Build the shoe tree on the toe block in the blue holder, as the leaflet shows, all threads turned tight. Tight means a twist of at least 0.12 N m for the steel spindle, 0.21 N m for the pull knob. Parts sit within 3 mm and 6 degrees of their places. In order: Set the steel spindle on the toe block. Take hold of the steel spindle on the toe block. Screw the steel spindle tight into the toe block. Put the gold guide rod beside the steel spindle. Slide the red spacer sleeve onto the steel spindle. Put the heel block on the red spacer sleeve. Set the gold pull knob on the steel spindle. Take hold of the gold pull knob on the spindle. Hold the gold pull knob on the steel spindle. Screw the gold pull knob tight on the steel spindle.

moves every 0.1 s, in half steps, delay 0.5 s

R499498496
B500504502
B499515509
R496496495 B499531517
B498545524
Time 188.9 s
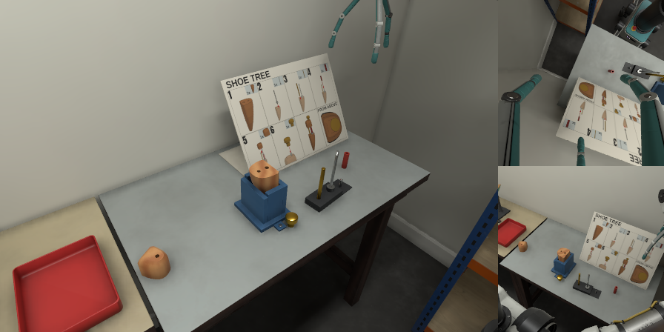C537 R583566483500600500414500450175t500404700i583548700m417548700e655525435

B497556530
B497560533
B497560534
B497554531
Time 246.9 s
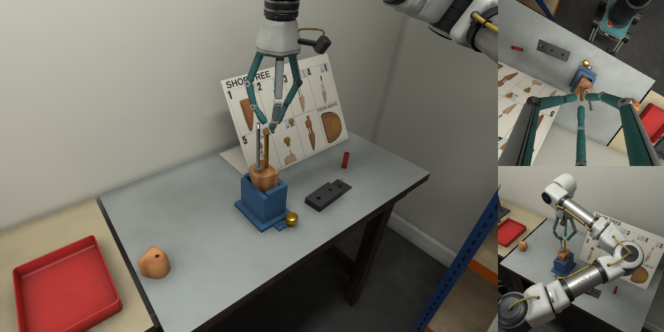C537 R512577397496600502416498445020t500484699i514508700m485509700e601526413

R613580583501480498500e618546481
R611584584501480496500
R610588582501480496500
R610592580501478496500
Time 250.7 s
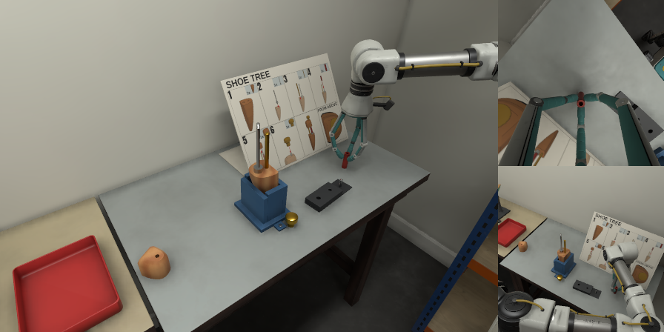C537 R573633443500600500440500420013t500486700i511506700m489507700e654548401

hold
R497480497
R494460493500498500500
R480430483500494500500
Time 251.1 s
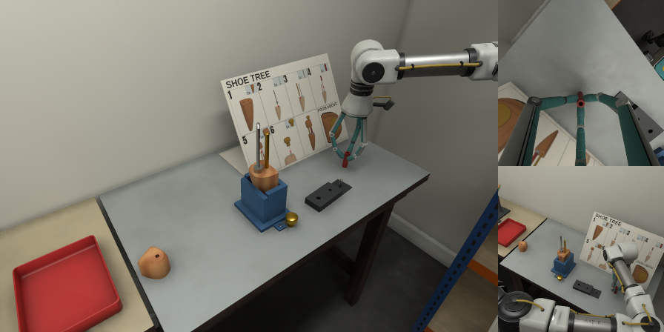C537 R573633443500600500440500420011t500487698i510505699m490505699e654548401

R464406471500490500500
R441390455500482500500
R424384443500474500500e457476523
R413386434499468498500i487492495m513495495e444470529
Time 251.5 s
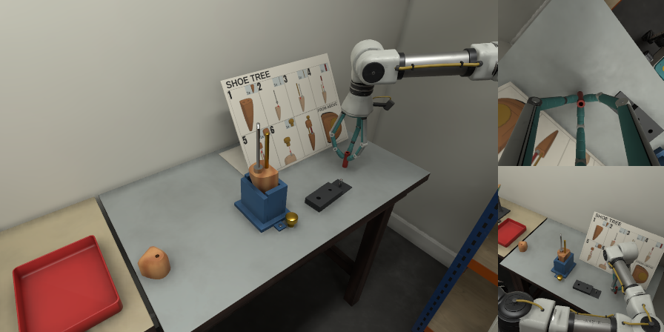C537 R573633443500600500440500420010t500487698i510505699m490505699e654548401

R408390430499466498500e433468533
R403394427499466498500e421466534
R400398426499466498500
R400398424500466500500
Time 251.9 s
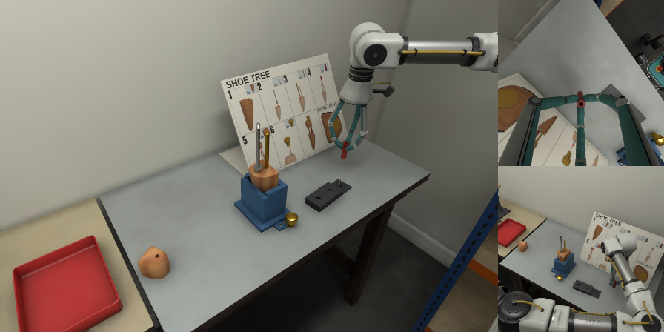C537 R568620440500600500443500418010t500487698i510505699m490505699e653546402

R399402422500464500500
R397404420500464500500
R395406421499464498500e393450518
R392408420499466498500e390428508
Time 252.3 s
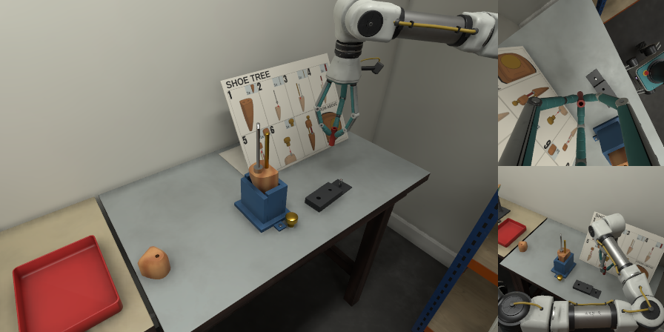C537 R554603430500600501459501409011t500487698i511505699m491505699e642541407

R392412418499466498500e394420501
R394418417498468501500
R397426420498472501500
R406438430500480500500e411434481
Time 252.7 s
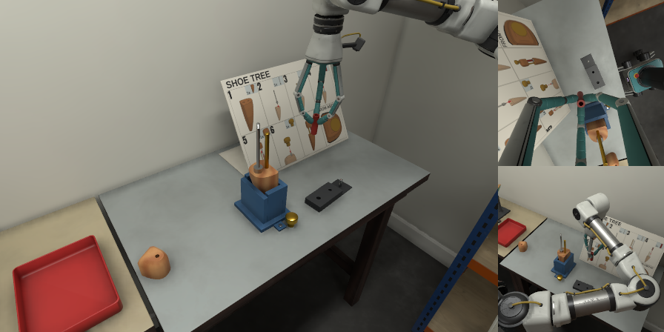C537 R538588418501600501477501403010t500487698i511505699m491505699e627535412

R419452439500488500500
R439468451t500507498i486492494m512493495
R457482463
R475492480
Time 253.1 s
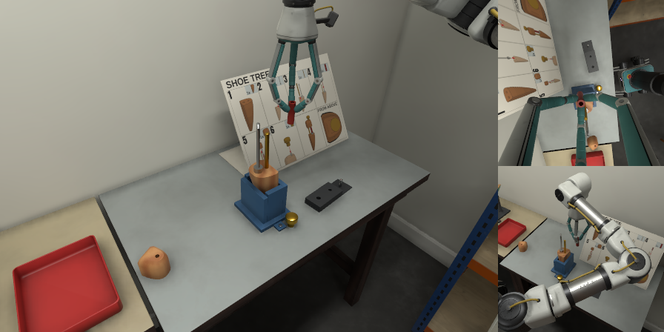C537 R521574406501600501496501400010t500487698i511505699m491505699e608524413

hold
R496496493
hold
hold
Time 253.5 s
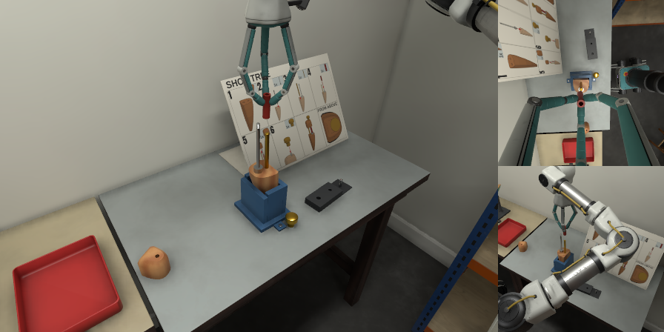C537 R507566396502600501505501400010t500487698i511505699m491505699e594515410

hold
hold
hold
hold
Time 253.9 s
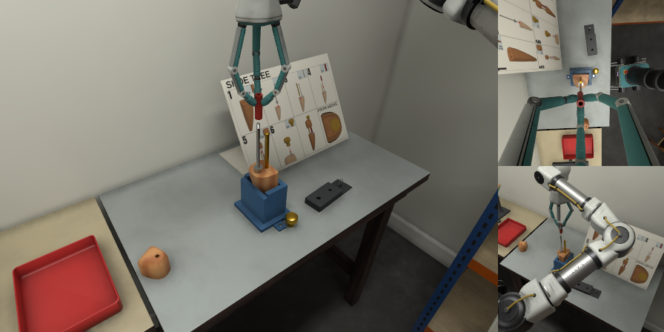C537 R504565394501600500505500400010t500487698i510505699m490505699e591514409

R499500498
R501502498496500501500
R501506498494500502500
R501506498
R501508498497500503500
R501510498497500505500
R504512499495500506500
R506512500496500507500
R506512500
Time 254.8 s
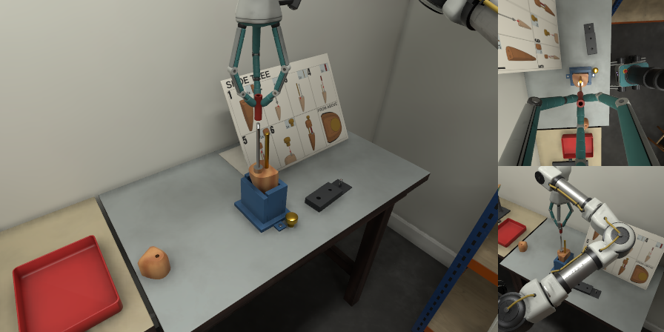C537 R504565394501600499505499400010t500487698i510505699m490505699e591514410

R504512499
R504512499
R502512499
R501512498
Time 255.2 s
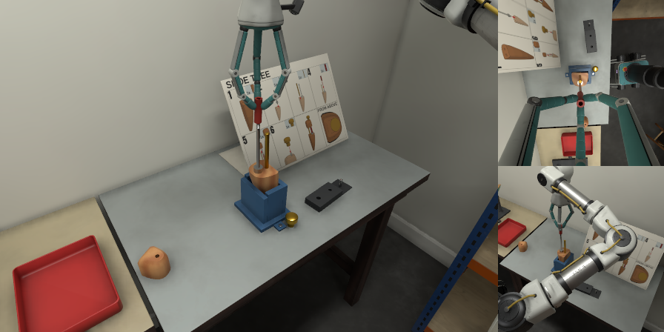C537 R504567394499600497505497400010t500487698i510505699m490505699e593516410

R496512495503500495500
R494510493
R494506495503500495500
hold
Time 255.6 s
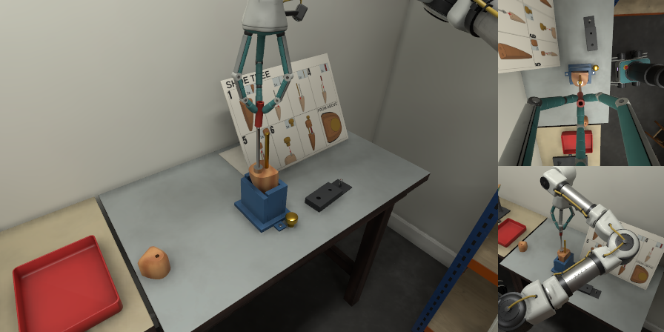C537 R505569394496600496505496400010t500487698i510505699m490505699e595518411

Rt500506498m513495495
hold
hold
R496514495503498495500
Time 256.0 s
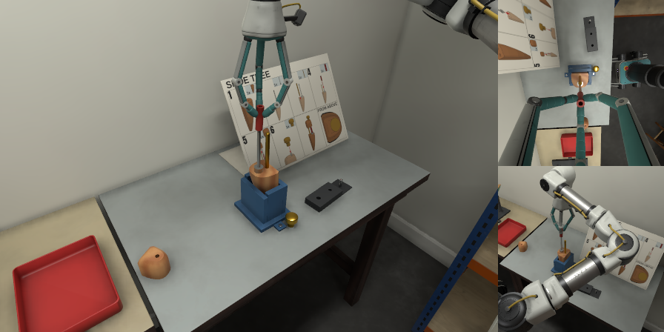C537 R505572394498600496505496400010t500487698i510505699m490505699e594519411

R494534493504498493500e485506500
R494566493
R496588495
R501598496
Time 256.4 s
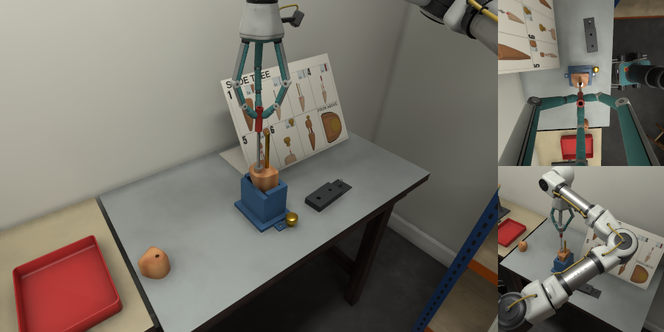C537 R505572394499600497505497400011t500487698i510504699m491505699e594519411

R501596498
R501578498
R501556498
R501532496
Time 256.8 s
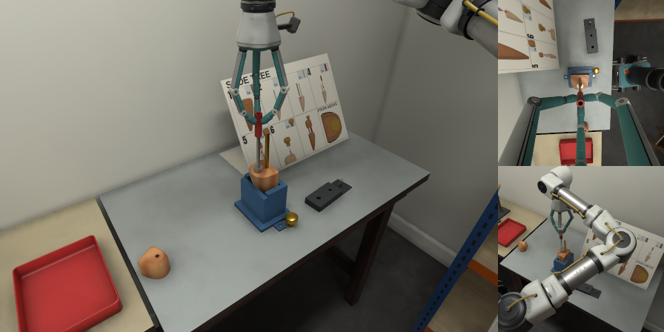C537 R504577394502600498506498400011t500487698i510504699m491505699e592520411

hold
hold
Rm512494495
hold
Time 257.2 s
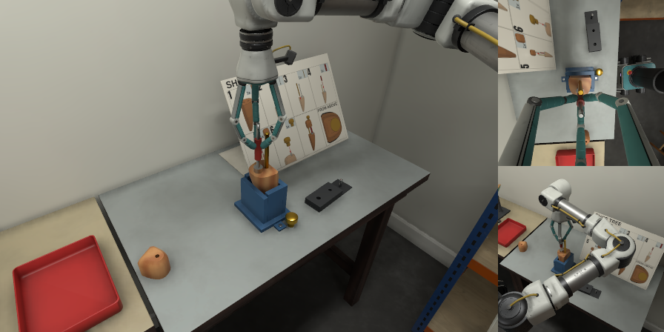C537 R504592394502600498506498400011t500487698i510504699m491505699e592528413

hold
R499498498500502500500t500504499i493496497m506497498
Rt500501500i500500501m500501500e502494499
Rt500499500i501501500m499501500
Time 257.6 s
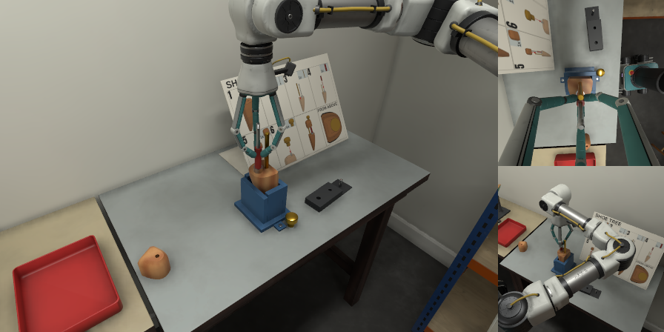C537 R504596394502600498506498400011t500487698i510504699m491505699e592530413

Rt500498500i501501500m499501500
Rt500497500i502501499m499501500
Rm498501500
Rt500499500
Ri502502500m497502500
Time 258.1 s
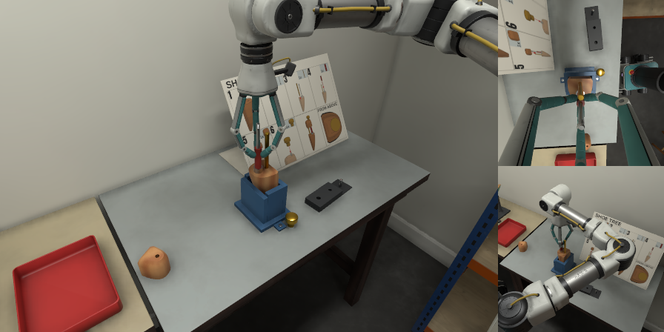C537 R504596394502600498505498400013t500486699i512505699m490505699e592530413

Ri502502501
Rt500499501i502502501m497502501
R501494498i501502501
R499480498
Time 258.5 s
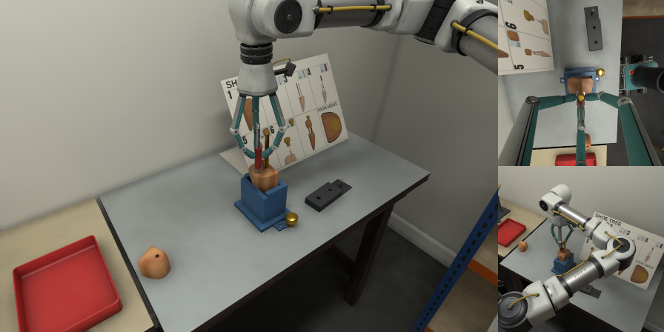C537 R504596394502600498505498400017t500483699i513506699m488507699e592529413

R499462498
R498430499
R497406497
R497394497
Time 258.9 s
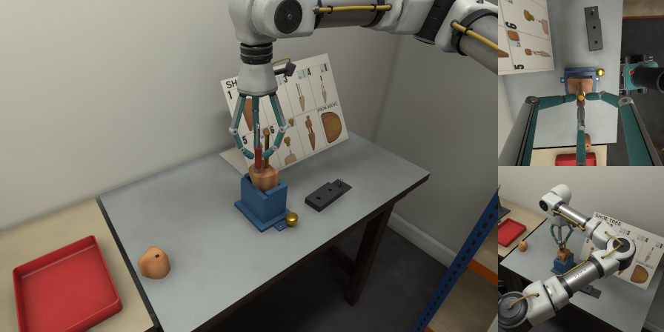C537 R504596394502600498505498400022t500482699i515508699m485509699e592529413

R497398497t500498500i502501500m498501500e492450488
R491420490500498500500t500492500i507504500m493504500
R478444482500496500500t500487500i512507500m489507500
R458478465500488500500t500484500i515508500m486508500
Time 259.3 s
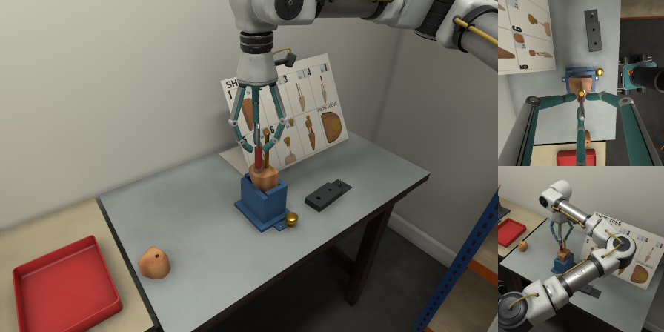C537 R504590394502600498505498400023t500482700i515509700m484509700e592527413

R437508450500478500500t500485500i513508500m487508500
R420538436500462500500
R409558427501452502500e409528482
R406570424501444502500
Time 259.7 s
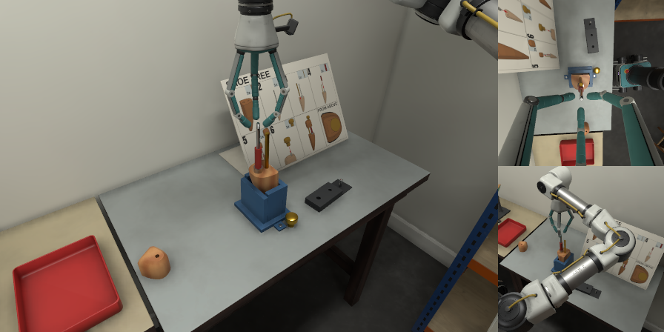C537 R503575394502600498505498400033t500477700i519511700m480511700e591519411

R405576422501440502500i501500500
R408580423501438502500
R408584423501438504500
R409586425501438504500e413550461
